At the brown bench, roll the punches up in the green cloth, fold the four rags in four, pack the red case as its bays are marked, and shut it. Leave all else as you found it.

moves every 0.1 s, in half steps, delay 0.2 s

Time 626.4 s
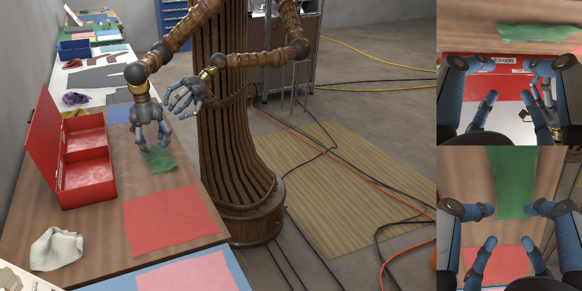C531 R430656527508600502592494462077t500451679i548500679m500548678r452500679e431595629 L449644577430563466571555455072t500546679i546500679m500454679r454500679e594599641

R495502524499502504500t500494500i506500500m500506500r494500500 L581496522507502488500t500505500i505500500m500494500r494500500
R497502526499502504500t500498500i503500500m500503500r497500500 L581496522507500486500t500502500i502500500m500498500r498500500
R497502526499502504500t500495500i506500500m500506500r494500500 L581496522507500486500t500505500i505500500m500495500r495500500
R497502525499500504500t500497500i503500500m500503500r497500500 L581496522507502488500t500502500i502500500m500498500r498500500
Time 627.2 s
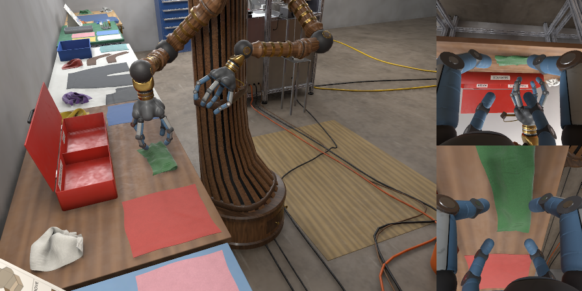C531 R429658537502600501591498460098t500441679i558500679m500558679r442500679e435596640 L484642585442576471579545459090t500555679i555500679m500445679r445500679e621592647

R498500516499502502500 L548498514505502491500
Rt500499500
hold
hold
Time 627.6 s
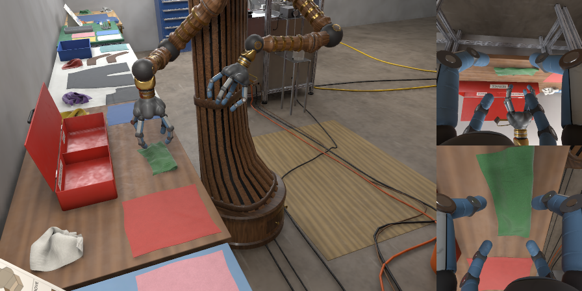C531 R428658541500600500591500458109t500435679i564500679m500564679r436500679e437596645 L499641589448581474583541461099t500560679i559500679m500441679r441500679e631586649

hold
hold
hold
R499498504
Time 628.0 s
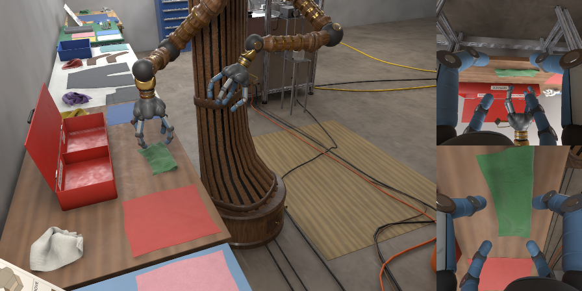C531 R428659541500600500591500458109t500435679i565500679m500564679r435500679e437596645 L499641589448582475583540461099t500560679i559500679m500441679r441500679e631585649

R499498504
hold
hold
B502498500
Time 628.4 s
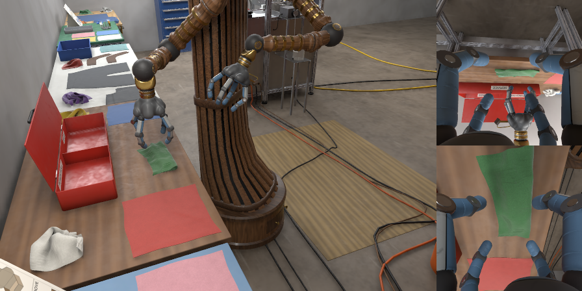C531 R428658541500600500591500458109t500435679i565500679m500564679r435500679e437596645 L499641589448582475583540461099t500560679i559500679m500441679r441500679e631585649

B507493500
B515485501
B522477501
B529470502
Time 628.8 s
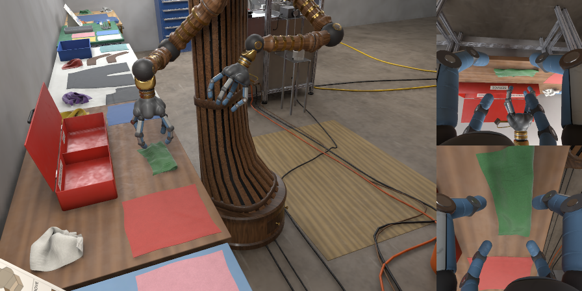C531 R428658539500600499591500458109t500435679i565500679m500564679r435500679e437596643 L500641587449582475583540461099t500560679i559500679m500441679r441500679e631585647

B536465502
B541460502
B543456502
L503498503 B545454502
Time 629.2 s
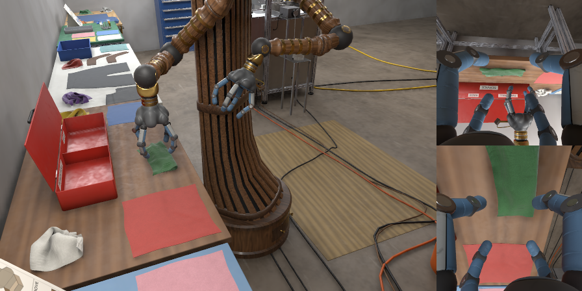C531 R435659519500600500591500459109t500435679i565500679m500564679r435500679e442596626 L506641568449582475583540461099t500560679i559500679m500441679r441500679e636585631

B547453502
B547454503
B544455503
B541458502
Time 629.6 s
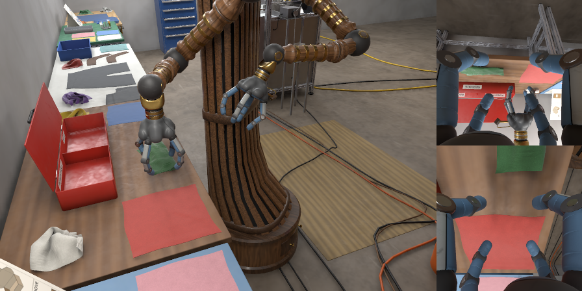C531 R444658492500600500591500459109t500435679i565500679m500564679r435500679e451596599 L515641540449582475583540462099t500560679i559500679m500441679r441500679e645585605

B537462502
B532468502
B526475501
B519482501
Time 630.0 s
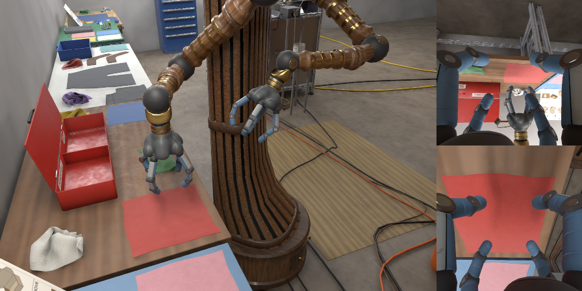C531 R453659467500600500592500460109t500435679i565500679m500564679r435500679e459596574 L523641516449582474583540462099t500560679i559500679m500441679r441500679e653585581

B511489501
hold
hold
hold
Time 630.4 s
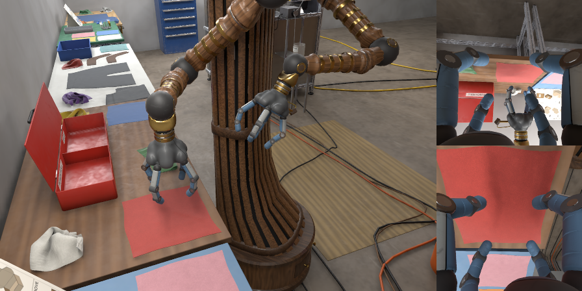C531 R457658457500600500592500460109t500435679i565500679m500564679r435500679e463596562 L527641507449582474583540463099t500560679i559500679m500441679r441500679e657585570

hold
hold
hold
hold
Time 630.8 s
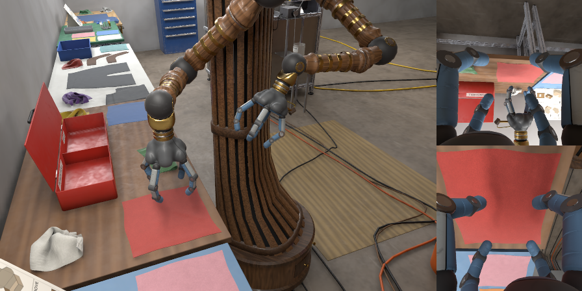C531 R456658458500600500592500460109t500435679i565500679m500564679r435500679e463596562 L526641508449582474584540463099t500560679i559500679m500441679r441500679e657585570

hold
hold
R506520502t500498500i502500500m500502500r498500500
R511544500500502500500t500497500i503500500m500504500r497500500
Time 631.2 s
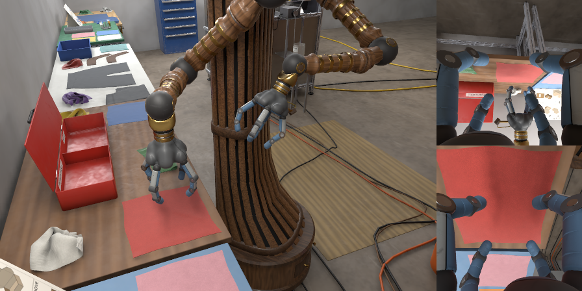C531 R456658458500600500592500460109t500435679i565500679m500564679r435500679e463596562 L526641507449582474584540463099t500560679i559500679m500441679r441500679e657585570

R513552499t500497500i503500500r497500500
R513550500500502500500t500498500i503500500r497500500
R513550500t500497500i503500500m500503500r497500500
R512548502500504500500t500498500
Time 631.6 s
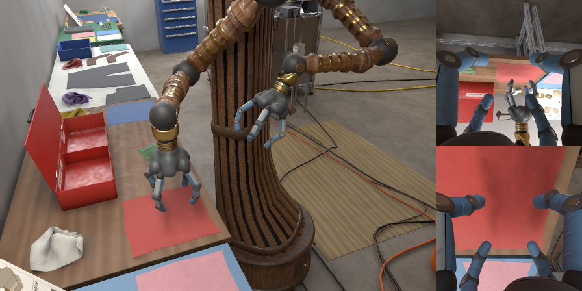C531 R459668457500600500591500459115t500433679i567500679m500567679r433500679e465598561 L526641507449582474584540463099t500560679i559500679m500441679r441500679e657585570

R506536502
R501524503
R499516502
R501516503
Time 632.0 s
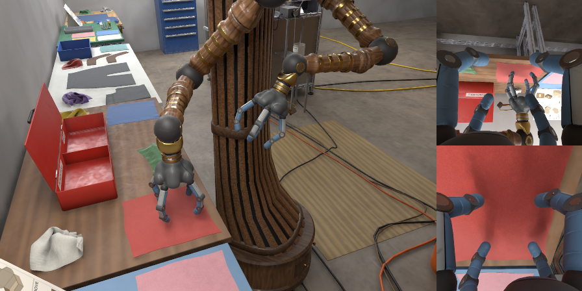C531 R460677457500600500590500457119t500431679i569500679m500569679r431500679e468601561 L526641507449582474584540463099t500560679i559500679m500441679r441500679e657585570

R501518503
R501516503
R505508504
R512502507
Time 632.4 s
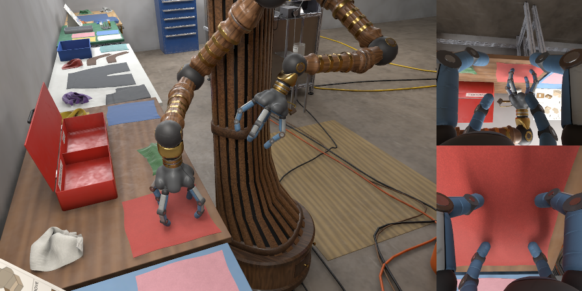C531 R461681457500600500590500457119t500431679i569500679m500569679r431500679e469602561 L526641507449582474584540463099t500560679i559500679m500441679r441500679e657585570

R516502508
R518502509500500500500
R518502509m501501501
R516502508i501501501r500500501
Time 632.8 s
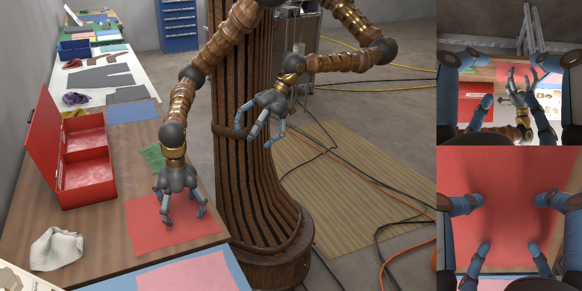C531 R462682458500600500590500457119t500431679i569500678m499569678r430500678e470603562 L526641507449582474584540463099t500560679i559500679m500441679r441500679e657585570

R516502508i502501501
R518502509
R518502509
R516502508500502500500r501501500
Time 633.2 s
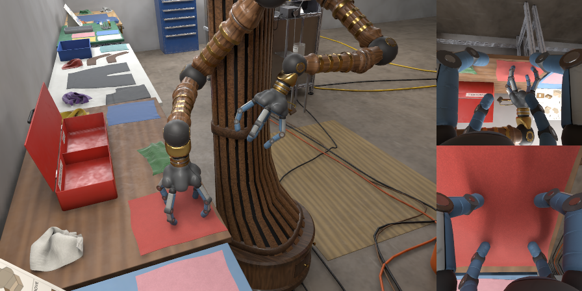C531 R466681459500600500590500457119t500431679i569499679m499569679r430500679e471603563 L526641507449582474584540463099t500560679i559500679m500441679r441500679e657585570

R517502506i502501501
R519502507e512508502
R518502509m501502500
R516502508
